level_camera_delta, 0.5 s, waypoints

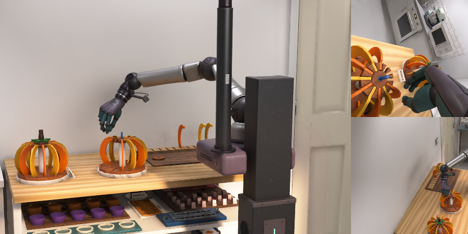R -285 458 2410, -28 95 15, -52 -2 -86, 14, tips 15 32 125, 24 61 126, 6 62 126, -10 40 66, -21 39 59. Base. Camera 637, 0 17 99, 100 0 0

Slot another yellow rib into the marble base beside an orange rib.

R563483559492577493500t500500500i500500500m500500500r500500500l500500500 B500500500
